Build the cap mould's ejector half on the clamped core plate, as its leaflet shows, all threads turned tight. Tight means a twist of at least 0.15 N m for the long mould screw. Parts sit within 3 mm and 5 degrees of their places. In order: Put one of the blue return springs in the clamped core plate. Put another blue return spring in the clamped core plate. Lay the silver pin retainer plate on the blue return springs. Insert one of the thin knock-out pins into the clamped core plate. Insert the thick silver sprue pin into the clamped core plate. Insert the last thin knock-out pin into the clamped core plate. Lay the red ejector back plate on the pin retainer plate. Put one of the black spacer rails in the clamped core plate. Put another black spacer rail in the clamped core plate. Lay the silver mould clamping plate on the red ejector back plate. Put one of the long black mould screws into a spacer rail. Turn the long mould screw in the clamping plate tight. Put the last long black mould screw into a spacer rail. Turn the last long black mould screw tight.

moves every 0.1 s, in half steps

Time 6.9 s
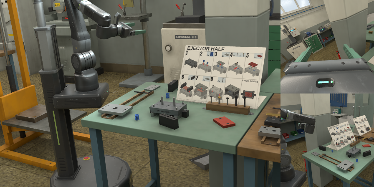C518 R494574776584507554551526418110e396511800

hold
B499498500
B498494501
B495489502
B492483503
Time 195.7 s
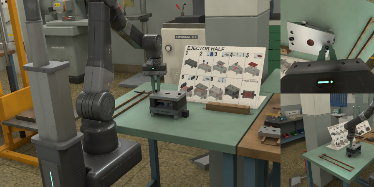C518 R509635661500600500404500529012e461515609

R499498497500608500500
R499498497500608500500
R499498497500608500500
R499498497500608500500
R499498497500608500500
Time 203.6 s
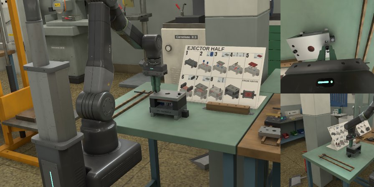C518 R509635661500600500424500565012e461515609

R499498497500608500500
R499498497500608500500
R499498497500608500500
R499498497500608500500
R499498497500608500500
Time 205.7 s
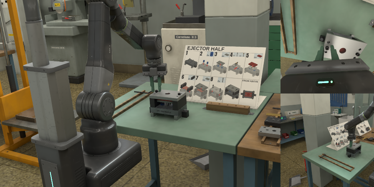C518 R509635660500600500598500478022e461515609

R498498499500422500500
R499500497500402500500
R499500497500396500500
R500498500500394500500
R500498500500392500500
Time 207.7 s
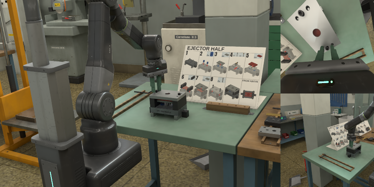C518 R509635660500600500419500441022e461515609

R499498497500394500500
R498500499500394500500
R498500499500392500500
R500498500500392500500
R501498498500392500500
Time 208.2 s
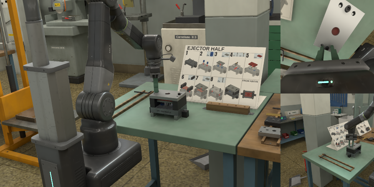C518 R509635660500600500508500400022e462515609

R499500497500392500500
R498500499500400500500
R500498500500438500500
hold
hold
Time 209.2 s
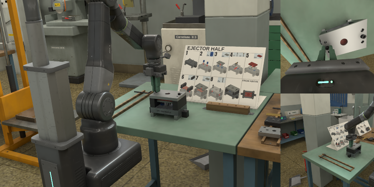C518 R509635660500600500570500429012e461515609

hold
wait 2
R501500498500538500500
R501500498500578500500
R501500498500596500500
R501500498500604500500
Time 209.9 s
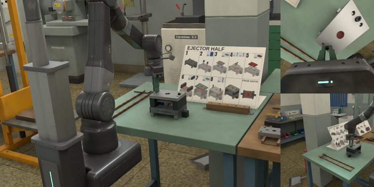C518 R509635660500600500520500402012e461515609

R501500498500608500500
R501500498500608500500
R499500497500608500500
R499500497498610499500
R499500497498610499500
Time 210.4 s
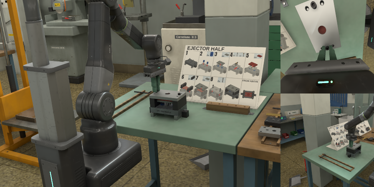C518 R509635661500600500425500433012e461515609

R499500497500608500500
R499500497500606500500
R499500497500608500500
R499500497500608500500
R499500497500608500500
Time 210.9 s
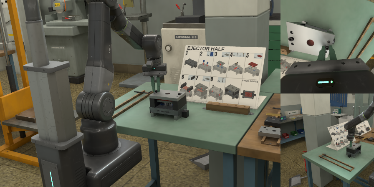C518 R509635661500600500404500529012e461515609

R499500497500608500500
R499500497500608500500
R499500497500606500500
R499500497500606500500
R499500497500608500500
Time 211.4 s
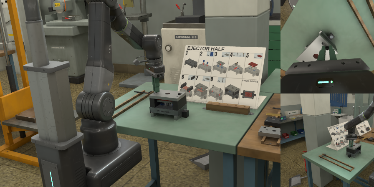C518 R509635660500600500476500597012e462515609

R499500497500608500500
R499500497500608500500
R499500497500608500500
R499500497500608500500
R499500497500608500500
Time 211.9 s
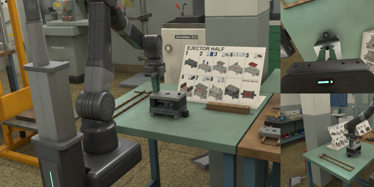C518 R509635660500600500571500571012e462515609

R499500497501608498500
R499500497501608498500
R499500497500606500500
R499500497500600500510
R499500497500562500509
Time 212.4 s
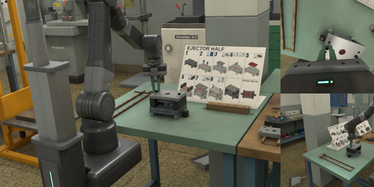C518 R509635660500600500598500482013e461515609

R499500497500522500500
hold
R500498500
hold
hold
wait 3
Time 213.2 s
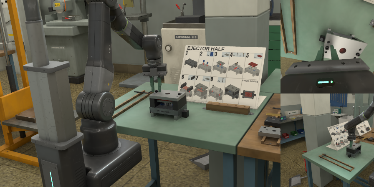C518 R509635660500600500598500478021e462515609

R498498499500460500500
R498500499500422500500
R498500499500404500500
R499500497500396500500
R501498498500392500500
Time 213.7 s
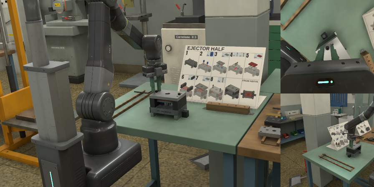C518 R509635660500600500584500554021e461515609

R500498500500392500500
R498500499500392500500
R498500499500392500500
R501498498500394500500
R501498498500394500500
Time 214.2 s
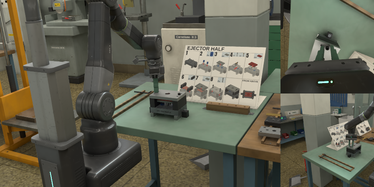C518 R509635660500600500497500600021e461515609

R498500499500392500500
R498500499500392500500
R498498499500392500500
R501498498500392500500
R501500498498392499500
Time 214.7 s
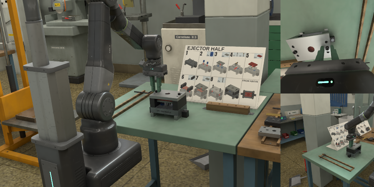C518 R509635660500600500412500548021e461515609

R498500499498392499500
R498498499500392500500
R499498497500394500500
R501500498500394500500
R500500500500392500500
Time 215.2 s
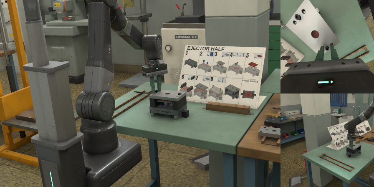C518 R509635660500600500413500450021e462515609

R498500499500392500500
R498498499500392500500
R498498499500392500500
R501500498500392500500
R501500498500392500500
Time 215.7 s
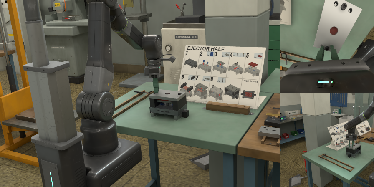C518 R509635660500600500499500400021e462515609

R498498499500392500500
R498498499500392500500
R499500497500400500500
R501500498500440500500
R500498500500480500500
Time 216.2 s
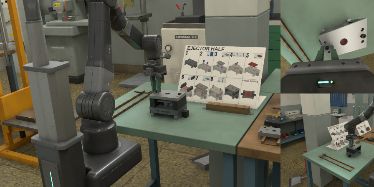C518 R509635660500600500570500428021e462515609

hold
R498500499500500500479
hold
hold
hold
hold
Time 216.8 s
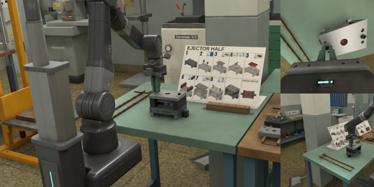C518 R509635660500600500570500429012e462515610

hold
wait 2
R499498497500538500500
R499498497502578501500
R499498497502596501500
R499498497500604500500
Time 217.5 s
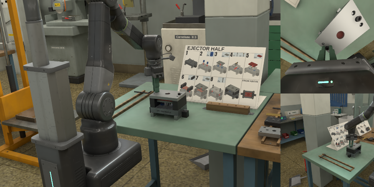C518 R509635660500600501519501402012e462515609

R499498497498608499500
R499498497498608499500
R499498497500606500500
R499498497500606500500
R499498497500608500500
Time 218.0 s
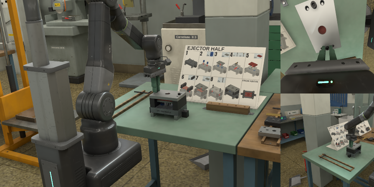C518 R509635660500600500426500433012e461515609

R499498497500608500500
R499498497500608500500
R499498497500608500500
R499498497500608500500
R499498497500608500500
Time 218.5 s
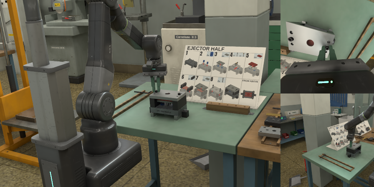C518 R509635661500600500402500519012e462515609

R499498497500608500500
R499498497500608500500
R499498497500608500500
R499498497500606500500
R499498497500606500500
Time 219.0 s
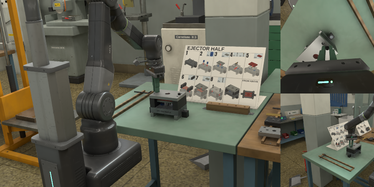C518 R509635660500600500475500597012e462515610

R499498497500608500500
R499498497500608500500
R499498497500608500500
R499498497500608500500
R499498497500608500500
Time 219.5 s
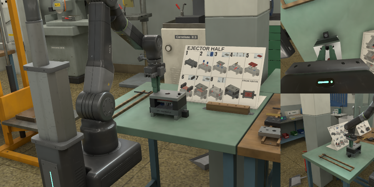C518 R509635660500600500571500571012e462515610

R499498497500608500500
R499498497500608500500
R499498497500608500500
R499498497500600500510
R499498497500562500509
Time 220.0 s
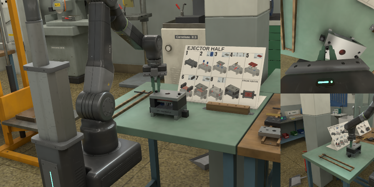C518 R509635660500600500598500482012e462515610

hold
hold
hold
hold
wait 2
R500500500500470500500
